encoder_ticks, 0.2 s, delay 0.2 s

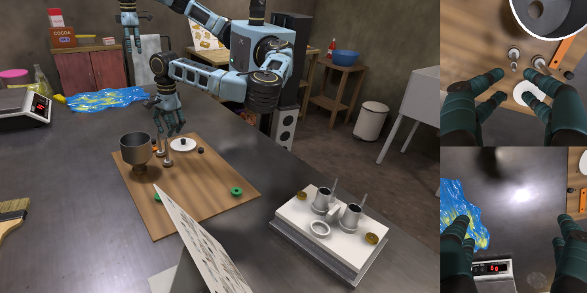R joints 124 30 -107 74 -62 99 132, 525 -170 334, 0 0 -100, 0 100 0, 112, tips 19 -66 131, 19 66 131, -19 66 131, -19 -66 131. L joints 78 56 -75 107 -95 97 -9, 464 240 147, 0 1 -100, 52 -85 -1, 24, tips 18 20 131, 19 -20 131, -19 -20 131, -19 20 131. Torso joints 676. Base. Camera 587 1038 578, -31 -79 -53, -94 34 4
3458,2390,827,2892,1338,3170,3547,112,19,-66,131,19,66,131,-19,66,131,-19,-66,131,2940,2690,1191,3265,963,3149,1942,24,18,20,131,19,-20,131,-19,-20,131,-19,20,131,676,0,0,2048

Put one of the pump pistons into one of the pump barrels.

3457,2390,827,2892,1338,3170,3547,112,19,-66,131,19,66,131,-19,66,131,-19,-66,131,2915,2692,1178,3266,941,3120,1940,24,18,20,131,19,-20,131,-19,-20,131,-19,20,131,676,0,0,2048
